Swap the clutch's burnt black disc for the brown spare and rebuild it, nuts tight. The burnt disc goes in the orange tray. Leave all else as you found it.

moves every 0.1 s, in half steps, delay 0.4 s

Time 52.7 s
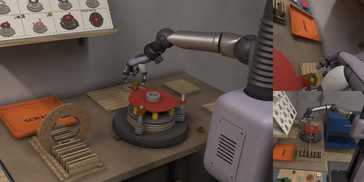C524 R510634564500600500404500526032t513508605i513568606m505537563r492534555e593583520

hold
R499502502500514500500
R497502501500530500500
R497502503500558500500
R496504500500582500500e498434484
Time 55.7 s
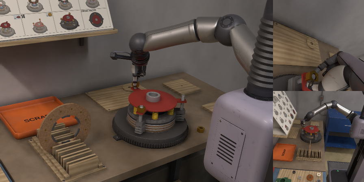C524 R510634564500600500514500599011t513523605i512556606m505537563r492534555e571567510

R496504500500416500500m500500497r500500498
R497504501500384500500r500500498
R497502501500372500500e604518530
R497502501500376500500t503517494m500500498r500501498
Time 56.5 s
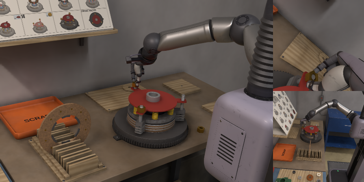C524 R510634564501600499448501585010t512523604i514554606m506537556r492534550e588570516

R497470501
R497474501
hold
R497496503
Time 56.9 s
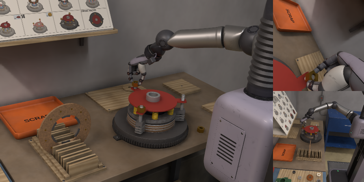C524 R510633564500600500413500550010t513523604i514554606m506537554r492535547e594576519

hold
hold
hold
R489502478e514490497
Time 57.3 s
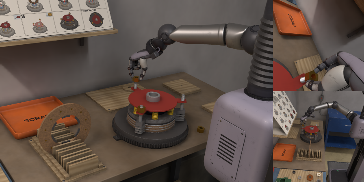C524 R510629564500600500412500548010t514523604i514554606m506537553r492536547e594575518

R481500451501498498500e515482495
R472498417501496498500
R464498394500496500500
R461500380500494500500
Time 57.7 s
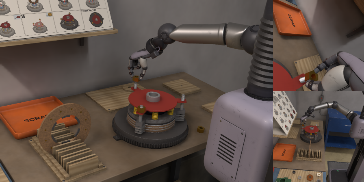C524 R510629563500600500412500548010t514523604i514554606m506537553r492536547e594575518

R459500375498494499500
R459498375498494499500e485454479
R459498375498494499500e479456478
R459500373e471458477
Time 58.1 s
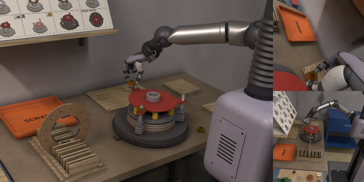C524 R504628543500600501411500546010t514523604i514554606m506537553r492536547e595569516

R459506373500496500500e462460476
R462528383500496500500
R465556397498496499500
R473590424498496499500
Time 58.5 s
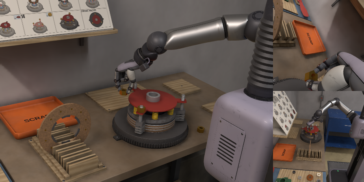C524 R498627524500600500410500543010t514523604i514554606m506537553r492536547e590562513

R483614447e446536504
R488626465e452558512
R491626475
R492610482
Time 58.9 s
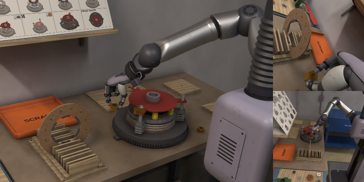C524 R493635505501600500409500541010t514523604i514554606m506537553r492536547e580560510

R493590486
R494568493
R496552498
R497534501
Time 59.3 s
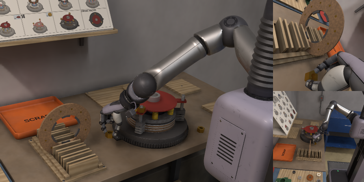C524 R491655500501600500409501541010t514523604i514554606m506537553r492536547e571571512

hold
hold
hold
hold
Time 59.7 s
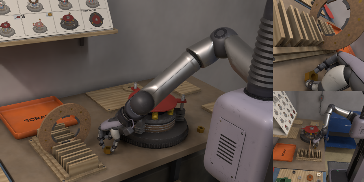C524 R491665499500600500409501541010t514523604i514554606m506537553r492536547e568578513

hold
Rt501513496i501486495m500501499
Rt500505499i500495499m500500499
Rt500499500i500501500m500499500
Rt500498500i501502500m500499501
Rt500497500i501503500m500500501
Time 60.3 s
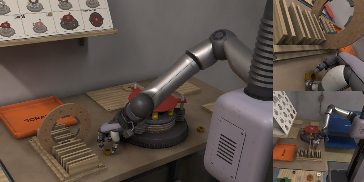C524 R491666499500600500409500541010t514523604i514554606m506537553r492536547e568579513

Rt500496500i500504500
Rt500492500i500509500m500500504r500499504
Rt499495500i499507500m500500505
Rm500499506r500500505
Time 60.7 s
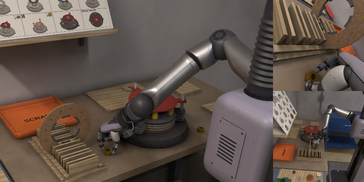C524 R491666499500600500409500541014t514520605i514556606m506537553r492536547e568579513

Rm500500505r500499505
Rt499500500
Rr500499503
R499502502
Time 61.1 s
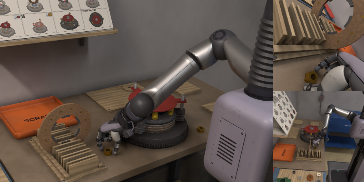C524 R491666499500600500409500541024t514514605i513564606m506536559r492535551e568579513

R497490501
R497474501m500500501
R497458501
R497446501
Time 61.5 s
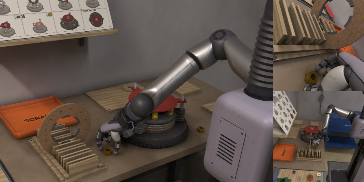C524 R491665499500600500409500541024t513514605i513564606m506537562r492534555e568579513

R497424501
R497402501
R499384502
R502380501500502500500t500499500i500501500e544424477
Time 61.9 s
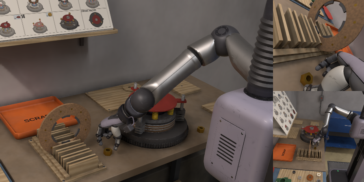C524 R491659499500600500409500541024t513514605i513564606m506537563r492534555e570574512

R510390508500514500500e548436479
R519408517500528500500
R532436528500542500500
R541458536498554499500
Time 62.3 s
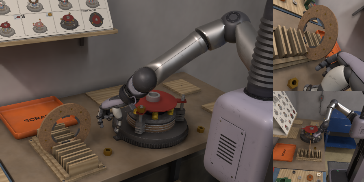C524 R491640499500600500409500541024t513514605i513565606m506537563r492534556e575561509

R548482541498562499500
R549494544500566500500
R549502544501566498500e513480488
R549506544501566498500
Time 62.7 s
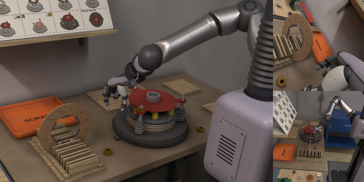C524 R497626504500600500423500564025t513513605i513565606m506537563r492534556e582553506

R549508544500566500500
R549508544500564500500
R543506537500558500500
R536506532501548498500
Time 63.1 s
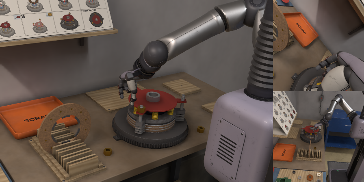C524 R505626510500600500450500586025t513513605i513565606m506537563r492534556e584550504

R521504522501532498500e505496498
Re506498500
hold
hold
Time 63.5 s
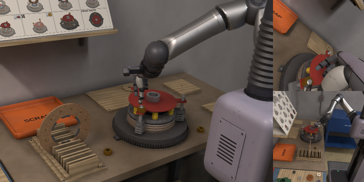C524 R513626517500600500483500599025t513513605i513565606m506537563r492534556e584549503

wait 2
R497524501t500501500i500498500
R500544500t500502500
R500556500
R498552499
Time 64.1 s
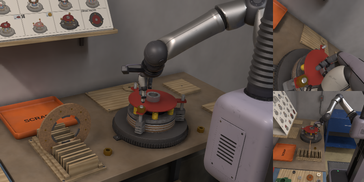C524 R515626518500600500490500599025t513513605i513565606m506537563r492534556e584549504

R497536501
hold
R497508501
Rt500504500i500494500
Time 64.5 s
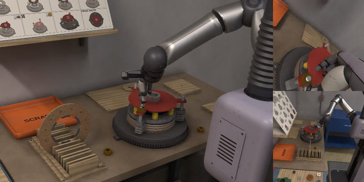C524 R515633518500600500490500599023t513515605i513564606m506537563r492534556e581552505

Rt500505500i500493500
Rt500505500i500493500
Rt500505500i500493500
Rt500505500i500497499
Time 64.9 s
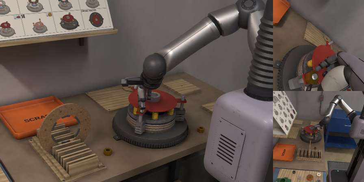C524 R515636518500600500490500599022t513515605i513563606m506537563r492534556e580552505

Rt500505500i500498499
Rt500505500
Rt501514495i503481494m500500499r500500499
Rt503529487i506466484m500500497r500500497
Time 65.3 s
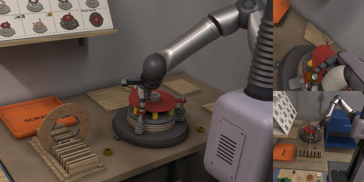C524 R515636518500600500490500599013t513521605i513557606m506537563r492534556e580552505

Rt505539477i509457473
Rm500500497r500500498
Rm500500497r500500498
Rr500500498
Rm500500497r500500498
hold
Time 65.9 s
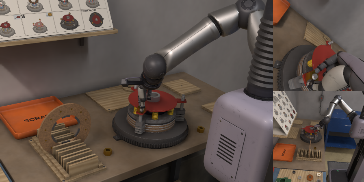C524 R515636518500600500490500599008t513525604i513555605m506537560r492534553e580552505

Rt505537478m500500497r500500498
R497502501498494499500
R497502503498456499500
R498502504500414500500m500501498r500501498e582504521
R499502502500382500500
R497502501500372500500
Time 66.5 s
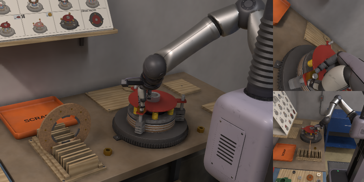C524 R515636518500600500490500599008t513526604i513555605m506537555r492534550e580552505

R494502500500384500500
R493502497500400500500t494535480r500501500e555500499
R493502497499414502500t495534481i509460475e536496496
R493500497499436502500t497518494i504478492e525500497
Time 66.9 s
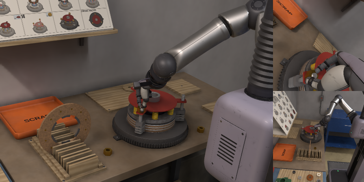C524 R516636519501600500444501583007t521527603i512555605m506538553r492535547e594554509

R494500500499464502500t504500500i500499500r500499500e518502499
Rt505500499i500502500
R496502498500496500500t504499499i500503500
Rt502498499i500503500
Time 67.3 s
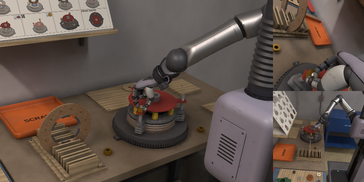C524 R515636518501600500407501537008t518526604i512555605m506538553r492536547e601555509

Rt498491500i500508499m500499503r500500502
Rt494487501i500510500m500500505r500499505
Rt493489501m500500505
Rt494494501m499500505r500500505
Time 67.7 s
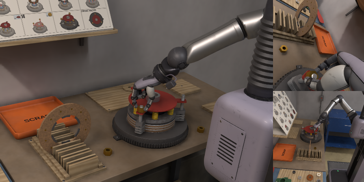C524 R515636518500600500404500526012t522523604i512558606m506538552r492535547e601556510

Rt496498500m499500504
Rm500499504r500500503
hold
Rt499500500
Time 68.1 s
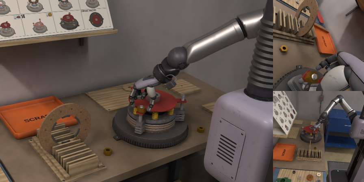C524 R515636518500600500404500527029t516512604i512568606m506537558r492534552e601556510

hold
hold
R481504520
R465504538
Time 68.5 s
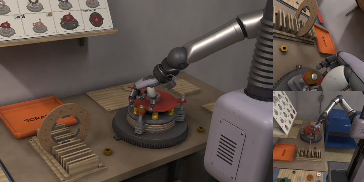C524 R515636518500600500404500527029t513511604i512568606m506536562r492534555e601556510

R453504541
R450502527
R454500502
R458500481t502505500
R474502463
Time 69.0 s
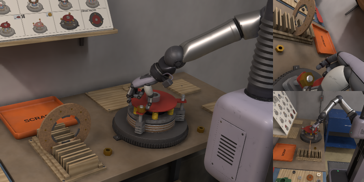C524 R511636523500600500404500527031t512509604i512568606m506536562r492534556e598558511

R492502456t507504501
R517502459t509500501e516472483
R534502475t507496501e535478488
R540504502t504493501
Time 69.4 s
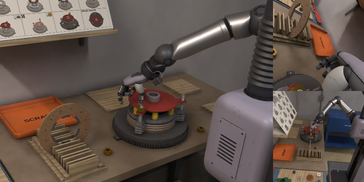C524 R504636522500600500404500526027t507513604i512568606m506536562r492534556e591557511

R534504523t499496500
R517504537t496497500
R500502543t494499500
R480502539t493501499
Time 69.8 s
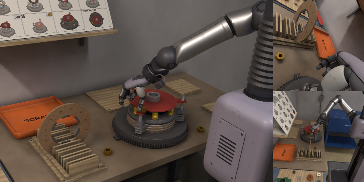C524 R509636516500600500404500527027t517513605i512568606m506536562r492534556e594554509

R461502527t493504499
R454502502t496507499
R456502482t500508500
R476502464
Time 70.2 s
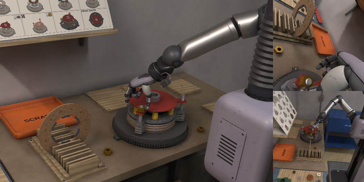C524 R511636522500600500404500527035t513505605i512568606m506536562r492534556e597557511

R495502459t505503501
R518502462t506500501e516470483
R532502474t507496501e533478488
R541504500t505493501e545490495
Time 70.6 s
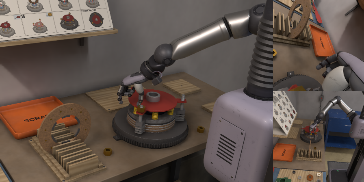C524 R504635521500600500404500527026t506514604i512568606m506536562r492534556e591557510

R538504522t502490501
R523504540t498490500
R502504546t495492500
R479504541t493496499
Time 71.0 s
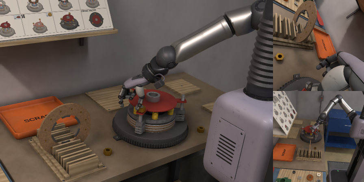C524 R508635516500600500404500527022t516518604i512568606m506536562r492534556e594554508

R463504528t493501500
R455502503t494505500
R457502482t497508500
R471500464t501510500
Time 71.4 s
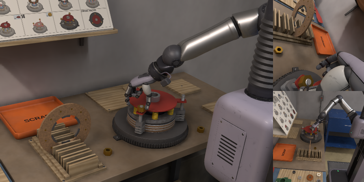C524 R511635522500600500404500527037t516503604i512568606m506536562r492534556e597557510

R490500457t506510501
R514502460t511506501e515468480
R534502471t512499501
R542504498t509495501
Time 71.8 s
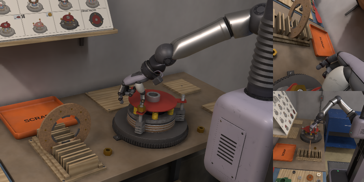C524 R505635522500600500404500526032t502508603i512568606m506536562r492534556e591556510

R538504522t504491501
R523504540t500491501
R501504546t497494500
R479504541t494496500
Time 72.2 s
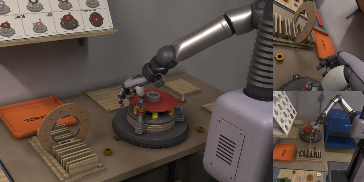C524 R508635516500600500404500526021t517519604i512568606m506536562r492534556e593553508

R461504527t492501500
R455502505t493506500
R456500482t496509500
R471500464t501511501
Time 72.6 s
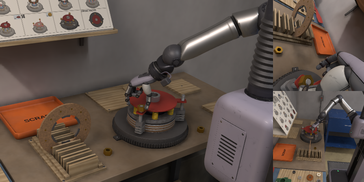C524 R511635522500600500404500527037t519503604i512568606m506536562r492534556e597556510

R490500455t506510501
R515502459t510506501e513468479
R533502472t510498501e530474484
R541504500t507494501
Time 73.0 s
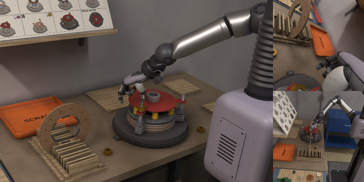C524 R505635522500600500404500526030t503509603i512568606m506536562r492534556e591556510

R538506522t504491501
R521504539t500491501
R502504546t496491500
R479504541t493495500
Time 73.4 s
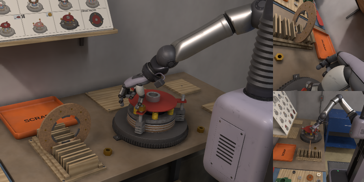C524 R508634516500600500404500527021t517519604i512568606m506536562r492534556e593552507

R463504528t491500500
R453502504t492505500
R456502482t496509500
R471500464t500511500
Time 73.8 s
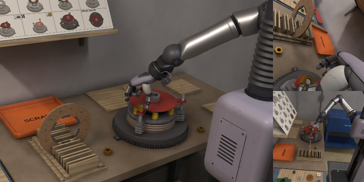C524 R511635522500600500404500527037t518503605i512568606m506536562r492534556e596556510

R490502455t506510500
R515502459t510506501e512468477
R533502472t511499501e531474482
R542504498t508494501
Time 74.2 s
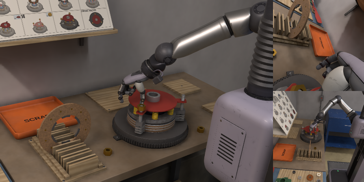C524 R505635522500600500404500527031t503509603i512568606m506536562r492534556e591555509

R538504522t504491501
R521504539t500492501
R499504545t497495500
R476504538t496498500
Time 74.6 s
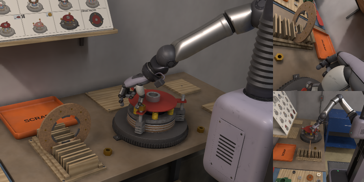C524 R509634516500600500404500527022t516518604i512568606m506536562r492534556e593552507

R460502524t496502500
R454502501t498504500
R458502481t500505500
R474502463t502505500
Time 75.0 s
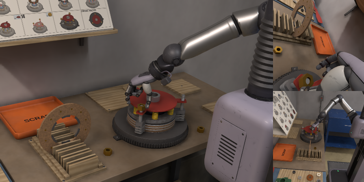C524 R511634523500600500404500527034t514506604i512568606m506536562r492534556e596555509

R494502456t505502501
R518502462t505499501
R535502478t504497500e531474483
R539502501t501496500
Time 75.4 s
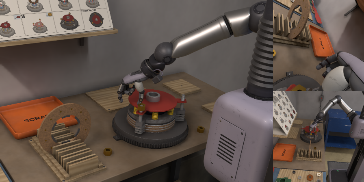C524 R504634521500600500404500526027t509513604i512568606m506536562r492534556e590555509

R537502520
R534502518t499498500
R529504508t498499500
R520504499t498500500
